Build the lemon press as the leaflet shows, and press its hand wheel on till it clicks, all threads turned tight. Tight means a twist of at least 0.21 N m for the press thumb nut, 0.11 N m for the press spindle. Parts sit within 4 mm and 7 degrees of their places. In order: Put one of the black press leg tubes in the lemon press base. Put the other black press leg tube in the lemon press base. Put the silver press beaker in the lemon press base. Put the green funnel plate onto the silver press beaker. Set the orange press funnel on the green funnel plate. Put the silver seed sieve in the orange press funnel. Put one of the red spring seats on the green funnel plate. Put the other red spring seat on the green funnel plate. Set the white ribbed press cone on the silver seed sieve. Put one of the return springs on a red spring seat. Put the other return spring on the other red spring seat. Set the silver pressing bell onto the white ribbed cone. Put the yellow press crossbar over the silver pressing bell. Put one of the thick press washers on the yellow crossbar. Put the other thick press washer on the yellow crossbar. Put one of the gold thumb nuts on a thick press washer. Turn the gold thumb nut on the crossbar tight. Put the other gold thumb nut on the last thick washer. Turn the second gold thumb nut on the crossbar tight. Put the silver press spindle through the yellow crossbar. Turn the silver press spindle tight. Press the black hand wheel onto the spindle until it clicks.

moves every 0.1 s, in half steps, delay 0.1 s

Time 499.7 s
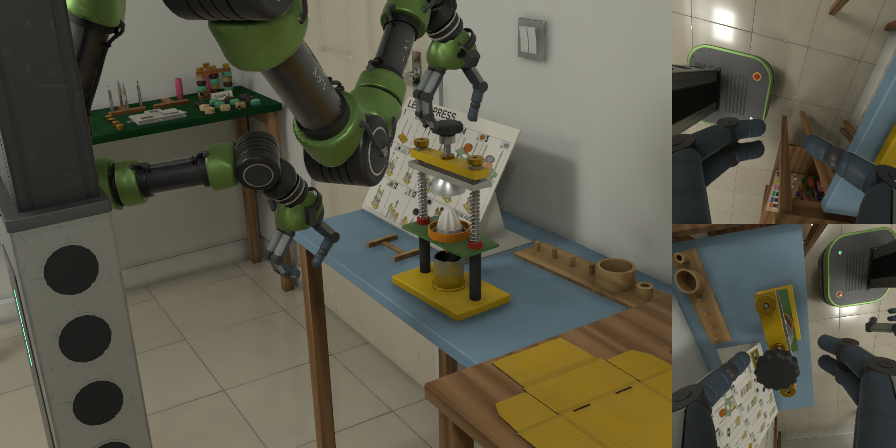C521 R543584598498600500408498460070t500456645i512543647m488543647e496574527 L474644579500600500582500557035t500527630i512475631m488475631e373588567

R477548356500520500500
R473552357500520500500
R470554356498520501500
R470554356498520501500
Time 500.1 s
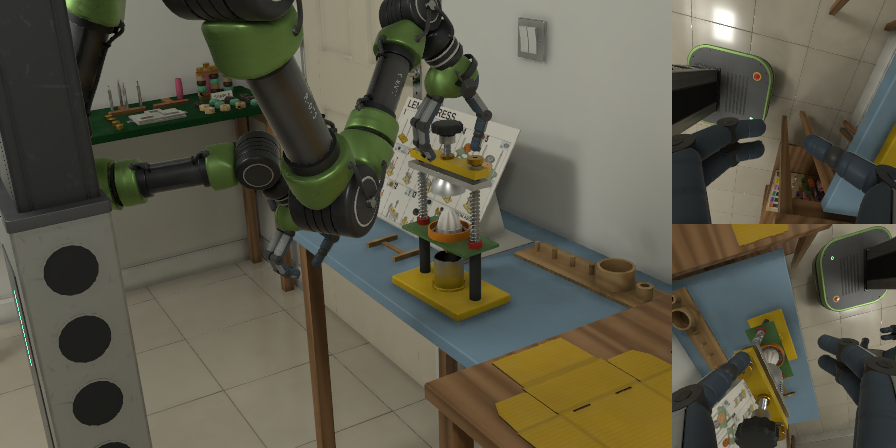C521 R540591578499600501405499469070t500456645i512543647m488543647e491586512 L474644579500600500582500557035t500527630i512475631m488475631e373588567

R470554356498520501500
R471554358498518501500
R471554358497518499500
R471554358499518498500
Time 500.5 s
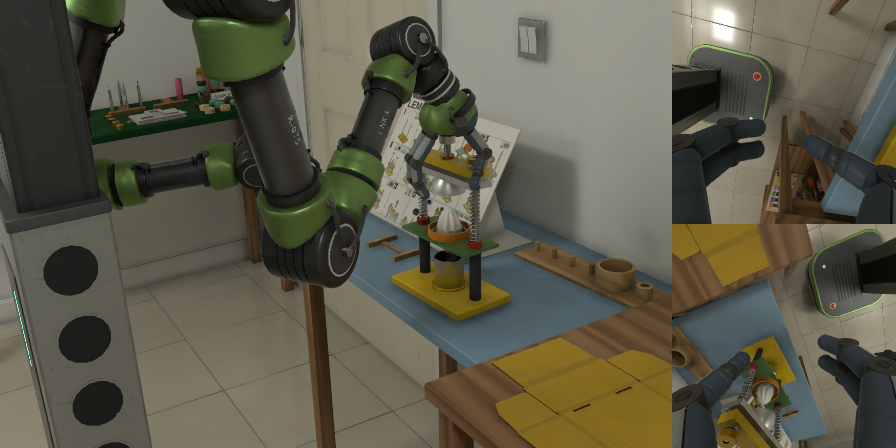C521 R535601553499600501402499481070t500456645i512543647m488543647e483595493 L474644579500600500582500557035t500527630i512475631m488475631e373588567

R471554358499518498500
R470550362500518500500
R473546370500516500500
R477538396499514498500
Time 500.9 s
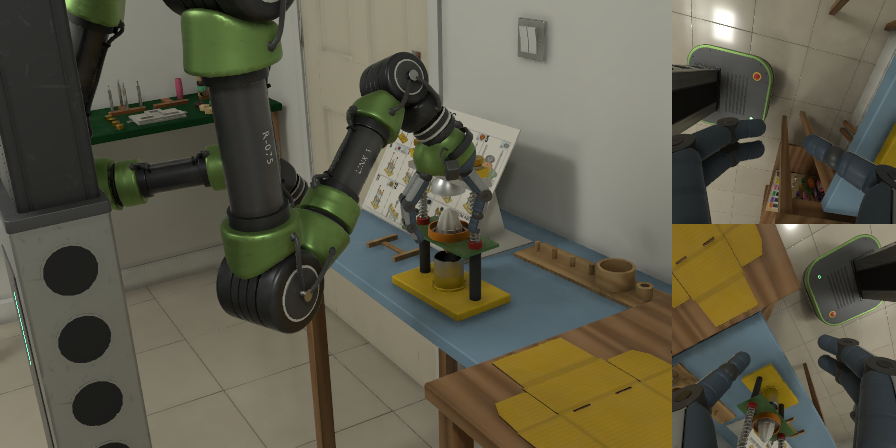C521 R531609531499600501400499491070t500456645i512543647m488543647e470599473 L474644579500600500582500557035t500527630i512475631m488475631e374588567

R484528423497510499500
R490516457
hold
hold
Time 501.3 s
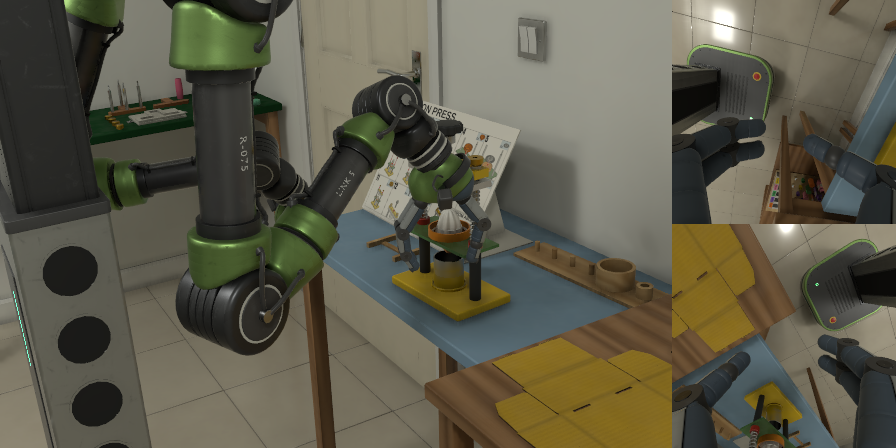C521 R528614519500600500400500496070t500456645i512543647m488543647e460598461 L474644579500600501582500557035t500527630i512475631m488475631e374588567

R499500498500500500500
hold
hold
hold
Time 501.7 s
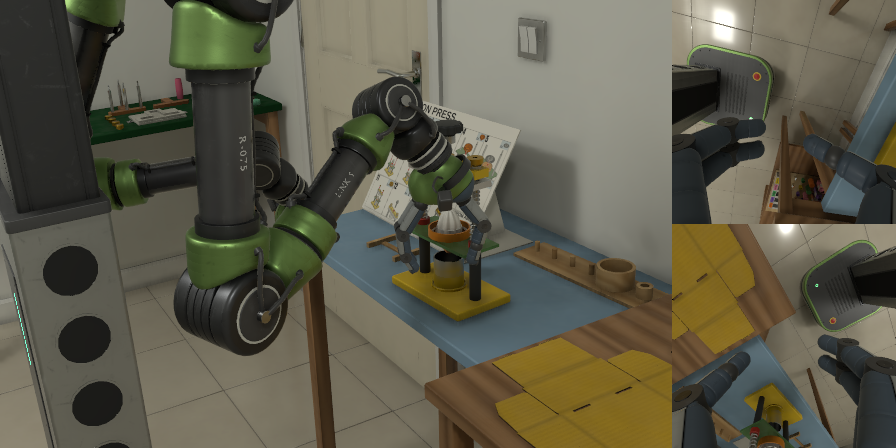C521 R528614518500600500400500496070t500456645i512543647m488543647e460598460 L474644579500600501582500557035t500527630i512475631m488475631e374588567

hold
hold
hold
hold
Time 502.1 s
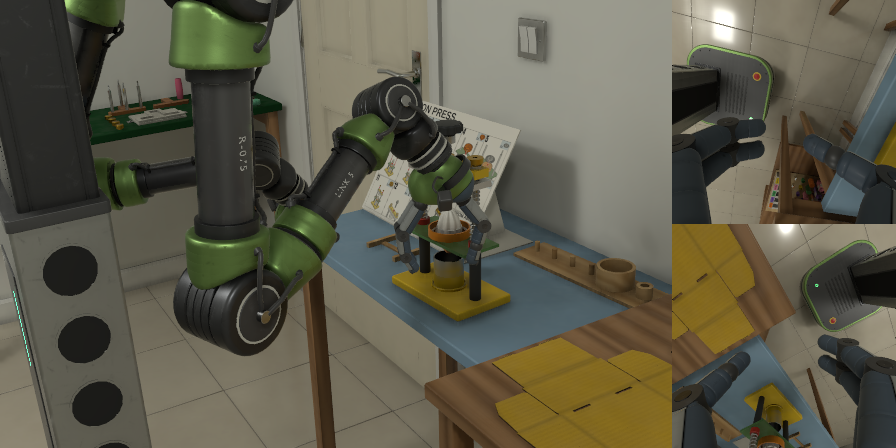C521 R528614518500600500400500496070t500456645i512543647m488543647e460598460 L474644579500600501582500557035t500527630i512475631m488475631e374588567

hold
hold
hold
hold
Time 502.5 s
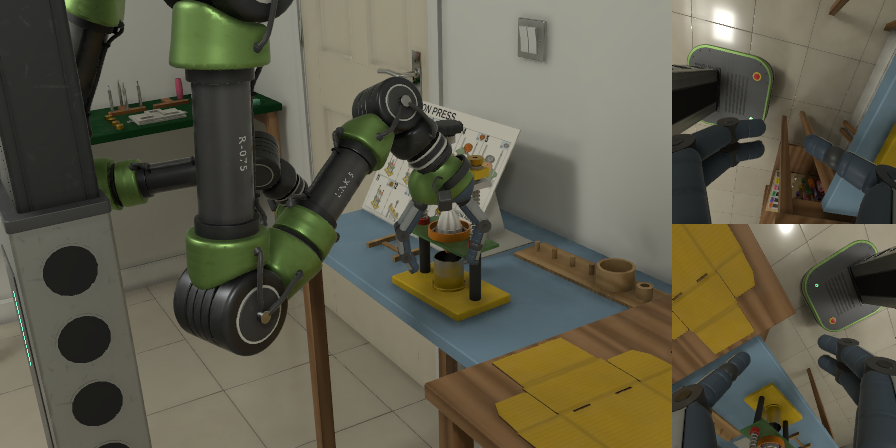C521 R528614518500600500400500496070t500456645i512543647m488543647e460598460 L474644579500600501582500557035t500527630i512475631m488475631e374588567

done
